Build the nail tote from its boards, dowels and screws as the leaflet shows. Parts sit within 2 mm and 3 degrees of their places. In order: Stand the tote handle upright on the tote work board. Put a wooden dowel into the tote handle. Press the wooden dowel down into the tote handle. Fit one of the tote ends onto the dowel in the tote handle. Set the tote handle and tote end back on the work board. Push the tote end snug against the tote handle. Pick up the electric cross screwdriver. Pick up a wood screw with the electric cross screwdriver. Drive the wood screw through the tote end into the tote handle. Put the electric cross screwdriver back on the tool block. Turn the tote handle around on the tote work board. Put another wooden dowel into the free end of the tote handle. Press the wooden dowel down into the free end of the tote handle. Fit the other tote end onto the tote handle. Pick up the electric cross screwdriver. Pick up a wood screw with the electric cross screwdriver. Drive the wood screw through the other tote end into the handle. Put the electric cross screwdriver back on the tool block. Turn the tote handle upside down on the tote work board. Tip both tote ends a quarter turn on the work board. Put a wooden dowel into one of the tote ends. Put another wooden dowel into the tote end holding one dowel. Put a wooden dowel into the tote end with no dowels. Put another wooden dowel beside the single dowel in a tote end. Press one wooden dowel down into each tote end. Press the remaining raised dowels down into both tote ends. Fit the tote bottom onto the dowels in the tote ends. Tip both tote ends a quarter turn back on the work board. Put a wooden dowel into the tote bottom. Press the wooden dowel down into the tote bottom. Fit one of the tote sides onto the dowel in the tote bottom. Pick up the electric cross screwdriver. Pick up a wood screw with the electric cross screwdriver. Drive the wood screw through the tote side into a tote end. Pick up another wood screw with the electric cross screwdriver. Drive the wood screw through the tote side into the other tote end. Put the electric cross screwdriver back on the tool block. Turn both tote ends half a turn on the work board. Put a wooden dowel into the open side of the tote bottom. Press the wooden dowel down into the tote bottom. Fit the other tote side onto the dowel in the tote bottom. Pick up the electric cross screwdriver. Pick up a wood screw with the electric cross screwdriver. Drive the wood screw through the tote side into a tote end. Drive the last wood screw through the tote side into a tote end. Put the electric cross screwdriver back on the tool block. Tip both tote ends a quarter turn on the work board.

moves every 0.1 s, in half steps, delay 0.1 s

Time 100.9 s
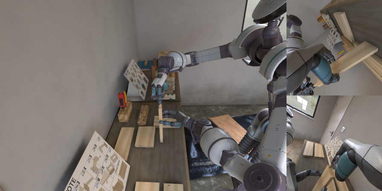C529 R512639482490594467446467422000t530554600i526560654m508555593e588627614 L515672483401497511489496401048t520478653i529409655m505409654e589640343

hold
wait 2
R498506499
R498512499
R498516499
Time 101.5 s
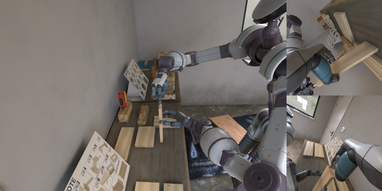C529 R512639482490594467446467422000t530554600i526560654m508555593e588627614 L515672483401497511489496401048t520478653i529409655m505409654e589640343

R500520500
R499522502
R497522500
R497522500
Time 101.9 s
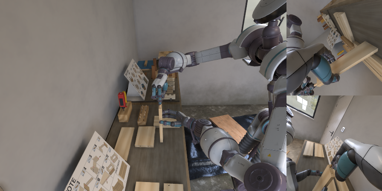C529 R512640482490594466447466422000t530554600i526560654m508555593e588628614 L515672482401497511489496401048t520478653i529409655m505409654e589640343

R497524500i500498499
R497524500
hold
R497524500i500499500
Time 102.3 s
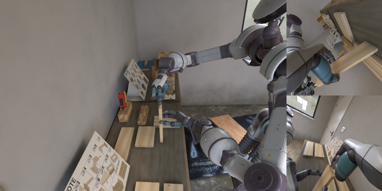C529 R512640482490593466447466423000t530554600i526560654m508555593e588628614 L515672482401497511489496401048t520478653i529409655m505409654e589640343

Ri500501500
R497522500i500499500
Ri500496499
Ri500497499
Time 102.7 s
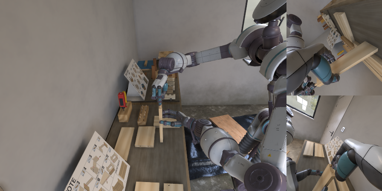C529 R512641482490593466447466423000t530554600i526561654m508555593e589629614 L515672482401497511489496401048t520478653i529409655m505409654e589640343

R496522499
R497528500i500498499
R497532500i501496499
R497538500
